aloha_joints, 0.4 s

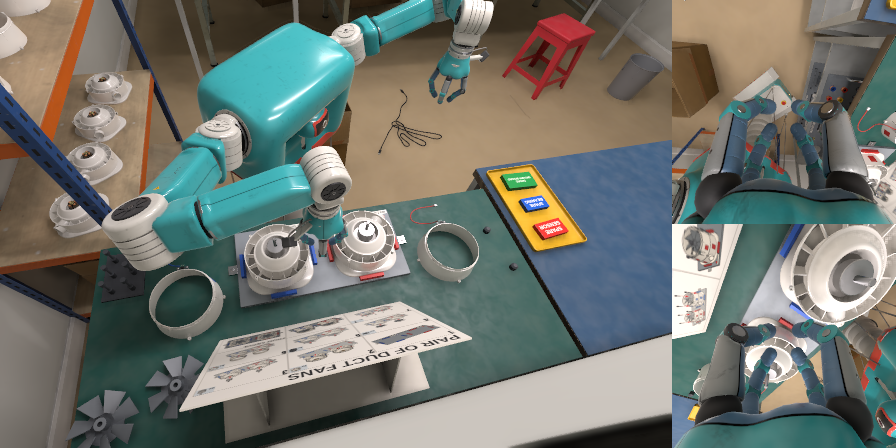R joints 103 88 -68 118 -64 99 109, 389 -317 152, 0 1 -100, -60 80 1, 28, tips 0 -21 123, 21 0 123, 0 21 123, -21 0 123. L joints 104 78 -62 113 -63 104 73, 401 270 180, 0 -1 -100, 99 16 0, 27, tips 0 20 123, 21 0 123, 0 -20 123, -20 0 123. Torso joints 266. Base. Camera 576 -609 764, -26 48 -84, 83 56 6
[1.811, 1.355, -1.078, 1.968, -1.105, 1.814, 1.267, 0.22, 0.000, 0.020, 0.123, 0.021, 0.000, 0.123, 0.000, -0.020, 0.123, -0.020, 0.000, 0.123, 1.790, 1.529, -1.183, 2.051, -1.117, 1.731, 1.900, 0.22, 0.000, -0.021, 0.123, 0.021, 0.000, 0.123, 0.000, 0.021, 0.123, -0.021, 0.000, 0.123, 0.266, 0.000, 0.000, 0.000]

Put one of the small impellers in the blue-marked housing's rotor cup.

[1.811, 1.355, -1.078, 1.968, -1.106, 1.814, 1.268, 0.22, 0.000, 0.021, 0.123, 0.021, 0.000, 0.123, 0.000, -0.021, 0.123, -0.021, 0.000, 0.123, 1.663, 1.833, -1.174, 2.067, -1.138, 1.719, 1.585, 0.23, 0.000, -0.022, 0.123, 0.021, 0.000, 0.123, 0.000, 0.021, 0.123, -0.021, 0.000, 0.123, 0.266, 0.000, 0.000, 0.001]
